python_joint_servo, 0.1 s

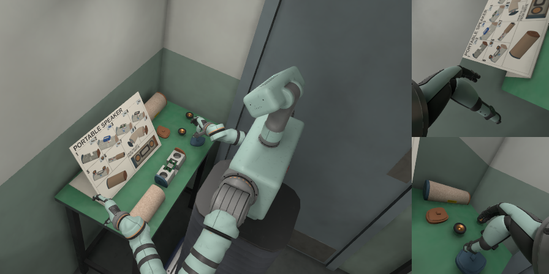R joints -12 27 -23 129 -4 -97 116, 358 -305 104, 42 -7 -90, 55 -77 32, 62, tips 13 2 105, 18 76 105, 3 76 105. L joints -3 60 -27 119 -9 -31 59, 435 299 134, 61 8 -79, -73 45 -51, 81, tips 13 10 103, 18 -89 104, 3 -89 105. Torso joints 356. Base. Camera -11 800 1263, 18 -67 -72, -89 -43 18
right.servo_j([-0.201, 0.467, -0.394, 2.248, -0.071, -1.690, 2.017])
right.gripper.move(0.062)
right.move_thumb(0.013, 0.002, 0.105)
right.move_index(0.018, 0.076, 0.105)
right.move_middle(0.003, 0.076, 0.105)
left.servo_j([-0.046, 1.044, -0.470, 2.083, -0.165, -0.545, 1.027])
left.gripper.move(0.081)
left.move_thumb(0.013, 0.010, 0.103)
left.move_index(0.018, -0.089, 0.104)
left.move_middle(0.003, -0.089, 0.105)
torso.move(0.356)
base.move(0.000, 0.000, 0.000)

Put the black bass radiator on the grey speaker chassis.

right.servo_j([-0.176, 0.374, -0.208, 2.177, 0.039, -1.809, 2.045])
left.servo_j([-0.045, 1.041, -0.472, 2.079, -0.167, -0.543, 1.026])
